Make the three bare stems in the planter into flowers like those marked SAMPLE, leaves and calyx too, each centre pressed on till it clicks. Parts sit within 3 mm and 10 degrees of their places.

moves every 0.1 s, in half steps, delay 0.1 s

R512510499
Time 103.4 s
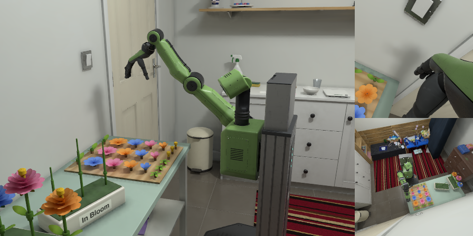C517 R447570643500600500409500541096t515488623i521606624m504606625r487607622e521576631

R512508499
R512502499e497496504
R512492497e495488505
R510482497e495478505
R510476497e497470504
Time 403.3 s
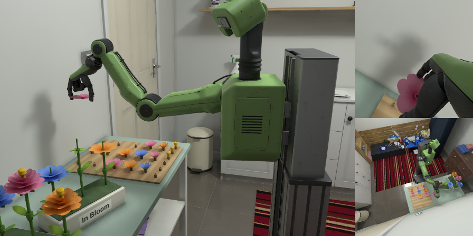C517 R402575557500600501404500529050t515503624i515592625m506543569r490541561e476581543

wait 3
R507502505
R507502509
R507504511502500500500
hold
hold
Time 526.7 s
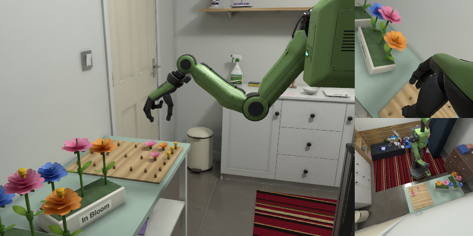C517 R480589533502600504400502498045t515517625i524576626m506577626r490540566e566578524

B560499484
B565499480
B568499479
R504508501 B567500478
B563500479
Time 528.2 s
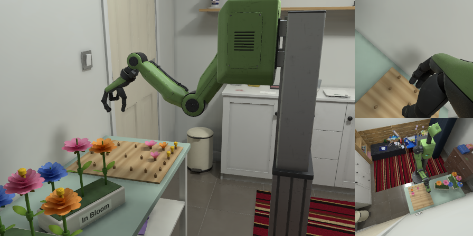C517 R433591569503600503401502513045t515517625i524576626m506577626r490540566e518579547

hold
hold
hold
hold
B500500500
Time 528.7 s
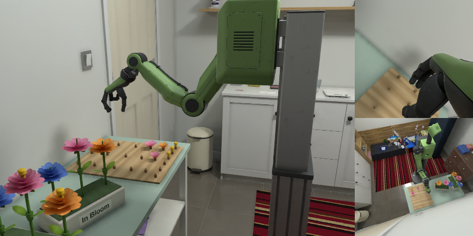C517 R433590569503600503401502513045t515517625i524576626m506577626r490540566e518579547

R503500496t500499500i499502500m500499499
Rt500492501i498510501m499487493
Rt500482501i495520501m499474478
Rt500476499i495524499m500470459
Rt500479497i494518497m500483461
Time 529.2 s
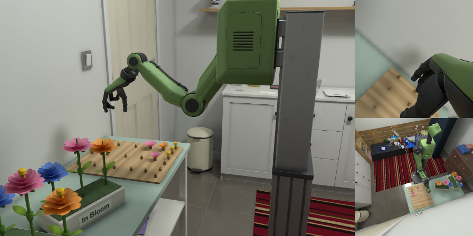C517 R434590569503600503401502513058t515500626i520596627m505550602r490540566e519579547

Ri498509497m501493473
Ri497503499m501498492
Rm500499496
hold
Rt500502501i499500500
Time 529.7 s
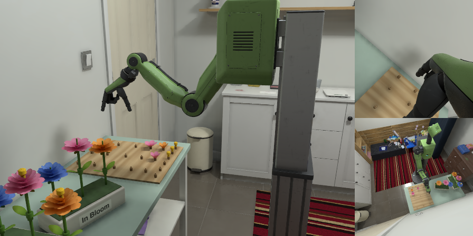C517 R433591569503600503401502513071t515488623i515605624m506543576r490540566e519579547

R504504500500502500500t500510502i500491502m500500499
R504510503500504500500
R507520511498510500500i500493501
R513530521496516499500t500504500i500496500
R516540532496522499500
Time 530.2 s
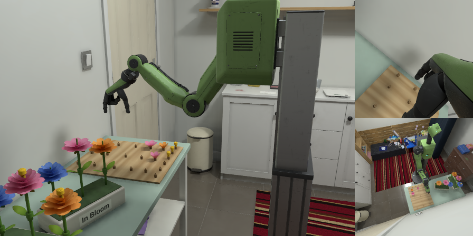C517 R434594572503600502402503520056t515498625i515595626m506543575r490540566e521580548

R521550540494526501500t500503500i500497500
R526558547494530501500m500500499
R531562553494532501500t500504500i500495500m500500497r500500497
R533562556494534503500t500501500i500499500m501500500r500500499
R535562558495534505500t500505500i500496500m500500499r500500499
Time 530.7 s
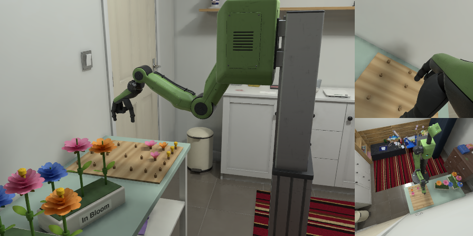C517 R440608584503600495411504545049t515502625i515590626m506543573r490540564e530584555

R540560560495534505500t500499500i500502500m500500502r500500502
R542558561497532504500
R544554561497532504500m500500501
R548552561497532504500
R552550562497530506500
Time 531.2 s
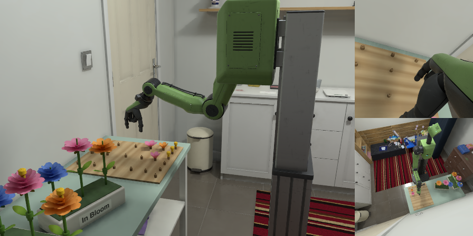C517 R449623598497600491427504568051t515502625i515592626m506543574r490540566e542587563

R552548562499530508500
R554544562499528508500
R554540560499526506500
R549532552499524506500
R542526545499520506500
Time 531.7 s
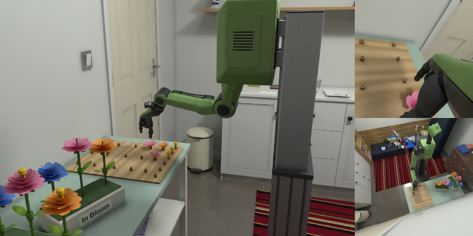C517 R461634612489599491446501584051t515502625i515592626m506543574r490540566e554587569

R534518534499514506500
R527512525500510504500
R518504516500506502500
hold
hold
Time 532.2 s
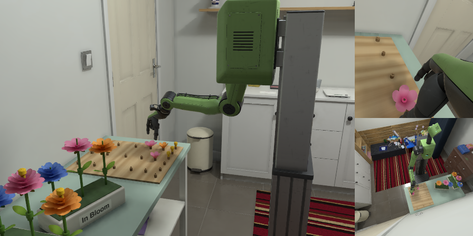C517 R466637617485599492453500588051t515502625i515592626m506543574r490540566e558586572

R504498503
hold
hold
R507498505
R507498507
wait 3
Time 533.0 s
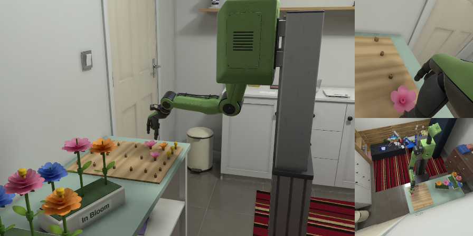C517 R466637618485599492453500588051t515502625i515592626m506543574r490540566e558586572

R502502504502498500500
R500508504502494498500
R497514504503490496500
R496518502503488494500
R494520503503488494500
R494520501503488494500
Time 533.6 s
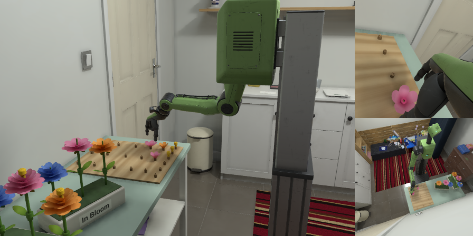C517 R464640618489599494447500585051t515502625i515592626m506543574r490540566e554586572

R496520502503488496500
R498518502503490496500
R502518502502494498500
R502516502500496500500
R506518501
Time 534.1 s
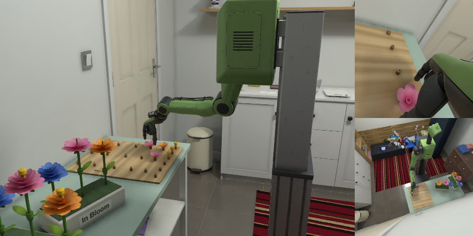C517 R463646618493600495440500580051t515502625i515592626m506543574r490540566e551586571

R504516503500498500500
R506516501500498500500
R506512501
R506506501
hold
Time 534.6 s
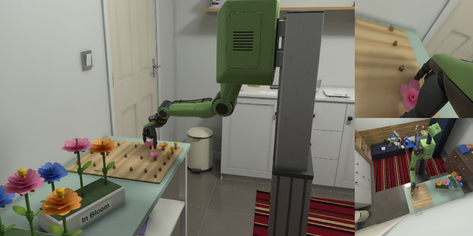C517 R463650618494600495439500579051t515502625i515592626m506543574r490540566e551586570

hold
Rt500502500i500498500
Rt500510500i500490500
hold
Rt500509500i500491500
Rt500499500i500500499
Rt500499500i500500499m500500499r500500499
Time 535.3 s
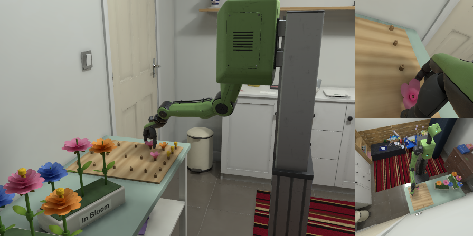C517 R463650618493600495439500579037t515511625i515582626m506543574r490540566e550586570

Rt500500499i500499500m500500498r500500498
R504494503m500500498
R504490503t500502499i500498500m500500498r500500498
R504488501t500502500i500497500
R506486501500502500500
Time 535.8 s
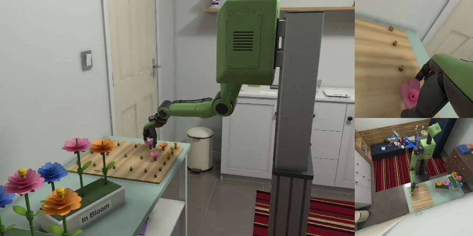C517 R463649618493600495439500579037t515510624i515582625m506544572r490540564e551586570

R506480501t500503500
R504472503500502500500
R502462504500504500500
R500450502500504500500i500498500
R492434497
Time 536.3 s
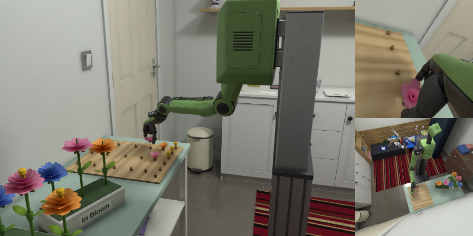C517 R462642618493600495441500581036t515511624i515581625m506544571r490540563e552586571

R481420490
R470408486
R468404482498498500500
R469400480500496500500
R475398477500494500500
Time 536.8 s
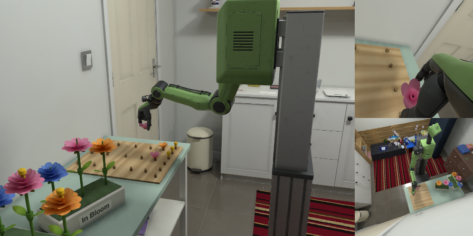C517 R455621614493600495441500581035t515512624i515581625m506544571r490540563e545584572

R483398476500494500500
R489400475500494500500
R495400472500494500500
R499402472498494500500
R506408471498494500500
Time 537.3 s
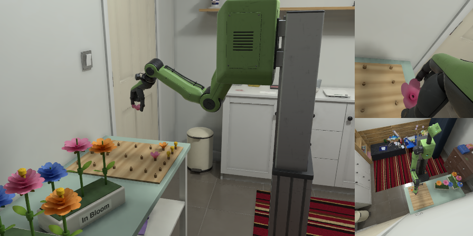C517 R450595607493600495437499577035t515512624i515581625m506544571r490540563e535580573

R511414472500494500500
R515428476500494500500
R516442482
R514460486498498498500
R511474493
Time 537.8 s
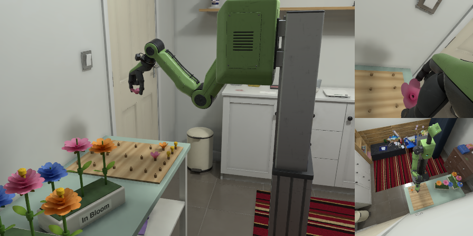C517 R452576600493600495434499575035t515512624i515581625m506544571r490540563e528577573

R508486499500498500500
hold
hold
hold
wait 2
B493500500
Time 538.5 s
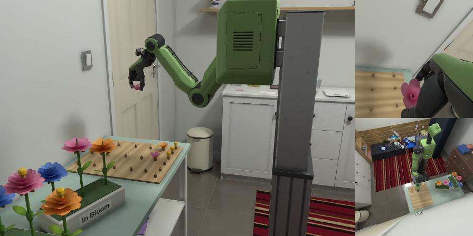C517 R452573599494600495433500574035t515512624i515581625m506544571r490540563e527576573

B482500500
B468500500
B456500499
B446500498
B439500498
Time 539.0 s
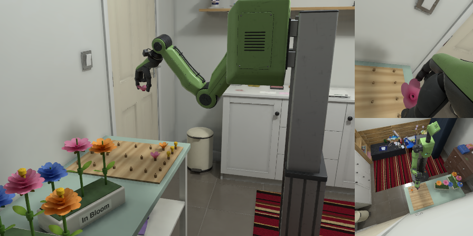C517 R465574594494600495433500574035t515512624i515581625m506544571r490540563e543576567

B435500498
B433500499
B433500499
B436500498
B443500498
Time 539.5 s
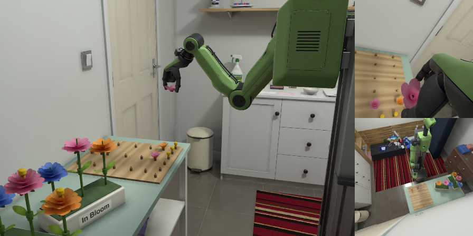C517 R500571583493600495433499574035t515512624i515581625m506544571r490540563e575576557

B454500499
B467500500
B480500500
B492500503
B499500514
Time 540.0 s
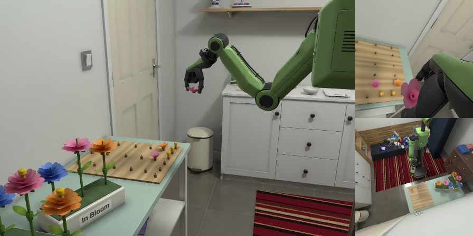C517 R516572578493600495434499575035t515512624i515581625m506544571r490540563e589575552

R495516505 B501500533
R492514499 B501500550
B501500559
B500500557
B500500546
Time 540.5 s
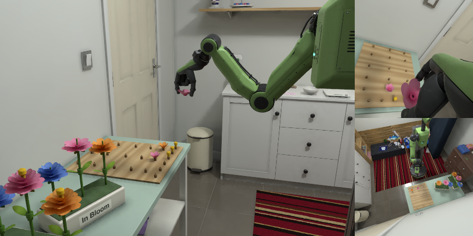C517 R501572561494600494423500564035t515512624i515581625m506544571r490540563e576575544

B500500528
B504500513
B513500513
B527501527
B541502543
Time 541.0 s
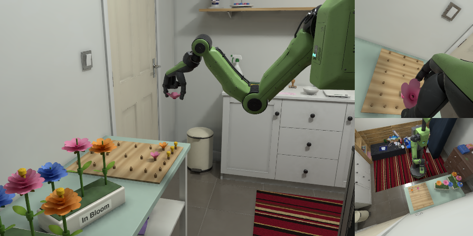C517 R494572551495600493418499558035t515512624i515581625m506544571r490540563e569575541

B553503555
R490516497 B560503562
B564504566
B564504567
B561504563
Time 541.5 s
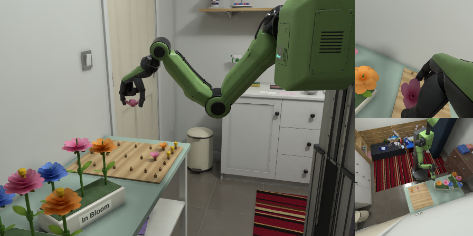C517 R453574525497600492409500541035t515512624i515581625m506544571r490540563e532576528

R516488466502500502500 B553503555
R525482444 B542502543
B529501529
R520492449 B513501513
R508500471
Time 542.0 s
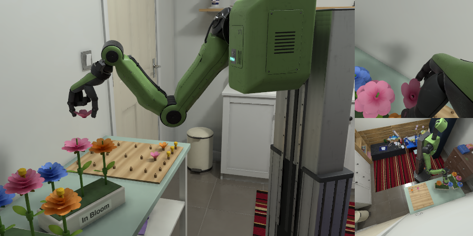C517 R421574495498600491403500523035t515512624i515581625m506544571r490540563e499577512

hold
R496506533
hold
R502500498500500500500
R507496489
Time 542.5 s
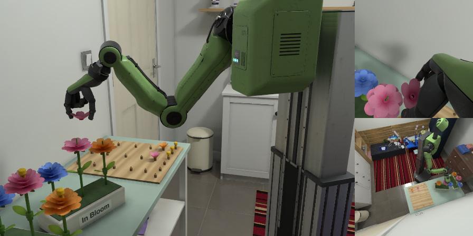C517 R421574492498600491403500523035t515512624i515581625m506544571r490540563e498577511

hold
hold
hold
hold
R504500503502496500500
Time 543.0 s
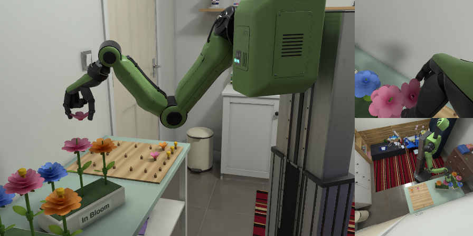C517 R421574490498600492403500523035t515512624i515581625m506544571r490540563e498576511

R506500497504494500500
R501506496504490500500
R497514494504486498500
R496520486506482497500
R495522478506480499500
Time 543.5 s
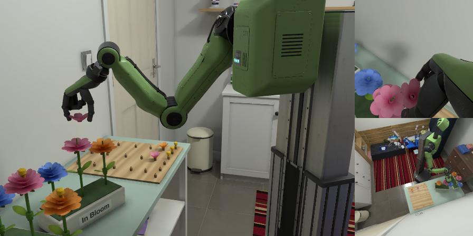C517 R421575488500600495401501515035t515512624i515581625m506544571r490540563e498577508

R497530478504484500500
R498536486502490500500
R500532498500494500500
R500524504
hold
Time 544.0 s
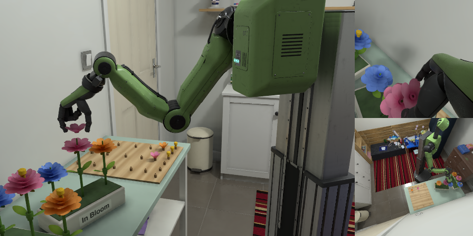C517 R419582483501600498400501505035t515512624i515581625m506544571r490540563e501579505

hold
hold
R503500506
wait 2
R505502505
hold
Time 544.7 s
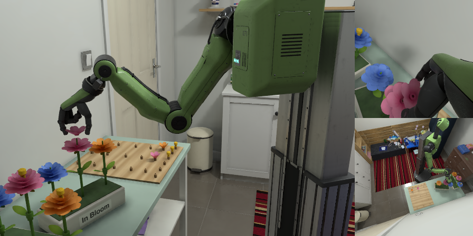C517 R419584483501600497400501505035t515512624i515581625m506544571r490540563e502579506

hold
R503500506
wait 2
R502504500500498500500
R500506496500496500500
R500508498
R500508502
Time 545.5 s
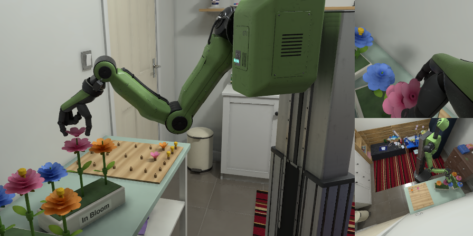C517 R419585482501600497400501503035t515512624i515581625m506544571r490540563e502580505

R503508506
R503508506
R501508506
R501508506
R503506506
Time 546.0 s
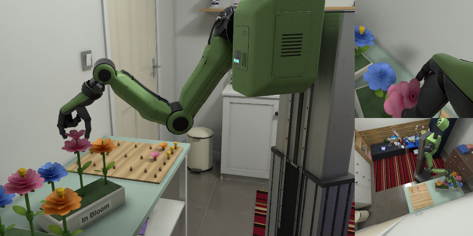C517 R419587482501600497400501503035t515512624i515581625m506544571r490540563e503580505

hold
R503502506
hold
hold
hold
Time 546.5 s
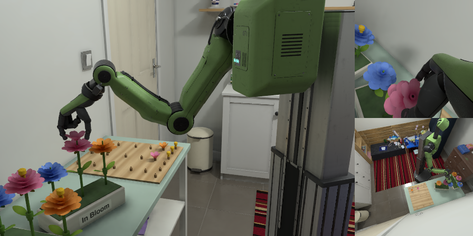C517 R419588482501600498400501503035t515512624i515580625m506544571r490540563e503580505

R505504505498502502500t500505500i500495499m500500499r500501499
R505510505i501494499m500500497r500501498
R505512505498502502500t500506500i501494500r500500497
R503508506t500505500i500496500r500500498
R503504506t500502500i500499500m500500501r500500501
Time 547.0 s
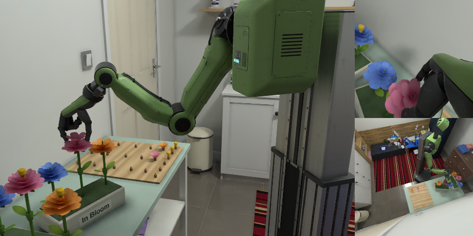C517 R419589482500600496400500504034t515513624i515579625m506544569r490541561e505581506

Rt500499500i499501500m500500502
Rt500497500i500502500
Rt500496500i500503500
Rt500495500i500504500
Ri500506500m500500502r500499502
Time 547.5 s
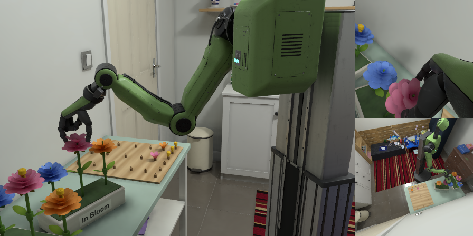C517 R419590483500600496400500504038t515510624i515581625m506544570r490541562e505581506

Rm500500503r500499503
hold
Rm500500502r500500502
hold
R502492504
R502482504
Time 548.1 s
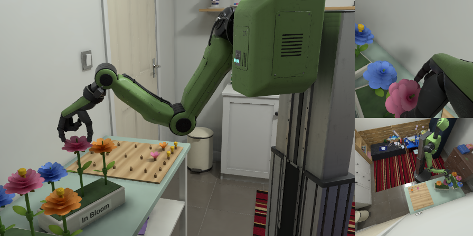C517 R419590483500600496400500504044t515506624i515587625m506543574r490540566e505581506

R502472504
R503466506500502500500
R503458506
R503454506
R503458506
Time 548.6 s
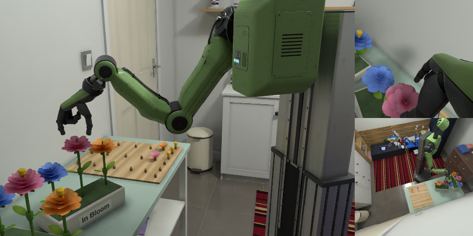C517 R419581482500600496400500505044t515506624i515587625m506543574r490540566e500578505

R503468506500502500500
R503482506
hold
hold
hold
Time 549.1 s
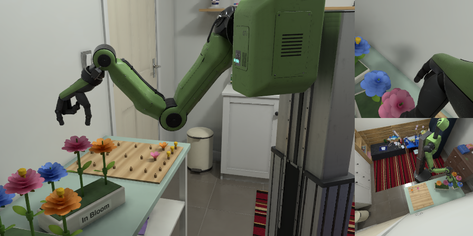C517 R419576483500600496400500506044t515506624i515587625m506543574r490540566e497577504

B497500499
B487500497
B474500495
R511496509 B460500497
B446499500
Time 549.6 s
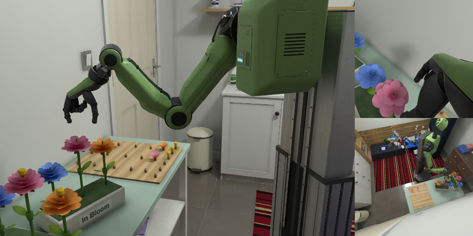C517 R426576494500600495400501509044t515506624i515587625m506543574r490540566e507576509

R516496470502500502500 B436499496
B435499493
R517492425 B436499491
B439499490
B445499490
